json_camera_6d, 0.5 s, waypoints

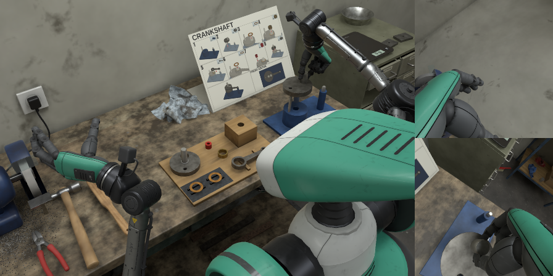R 330 -212 1354, -28 78 56, 80 -14 59, 11, tips 15 30 124, 15 66 125, 7 45 63, -10 43 56, -20 38 54. L -288 -20 818, -36 -72 59, 92 -19 33, 96, tips 15 12 123, 21 -106 124, 4 -106 125, -13 -107 122, -28 -104 102. Base. Camera 938, -3 -75 -66
{"right": {"position": [0.330, -0.212, 1.354], "rotation": [-0.538, -0.610, 0.581, 0.796, -0.142, 0.588], "gripper": 0.011, "thumb": [0.015, 0.030, 0.124], "index": [0.015, 0.066, 0.125], "middle": [0.007, 0.045, 0.063], "ring": [-0.010, 0.043, 0.056], "little": [-0.020, 0.038, 0.054]}, "left": {"position": [-0.288, -0.020, 0.818], "rotation": [0.128, -0.665, -0.736, 0.924, -0.190, 0.333], "gripper": 0.096, "thumb": [0.015, 0.012, 0.123], "index": [0.021, -0.106, 0.124], "middle": [0.004, -0.106, 0.125], "ring": [-0.013, -0.107, 0.122], "little": [-0.028, -0.104, 0.102]}, "base": [0.000, 0.000, 0.000]}

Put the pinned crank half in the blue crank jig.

{"right": {"position": [0.332, -0.211, 1.347], "rotation": [-0.547, -0.621, 0.561, 0.774, -0.120, 0.622], "gripper": 0.000, "thumb": [0.018, 0.059, 0.112], "index": [0.020, 0.037, 0.113], "middle": [0.007, 0.044, 0.063], "ring": [-0.010, 0.043, 0.056], "little": [-0.020, 0.038, 0.054]}, "left": {"position": [-0.287, -0.019, 0.817], "rotation": [0.127, -0.662, -0.739, 0.927, -0.186, 0.326], "gripper": 0.096, "thumb": [0.015, 0.012, 0.123], "index": [0.021, -0.106, 0.124], "middle": [0.004, -0.106, 0.125], "ring": [-0.013, -0.107, 0.122], "little": [-0.028, -0.104, 0.102]}, "base": [0.000, 0.000, 0.000]}
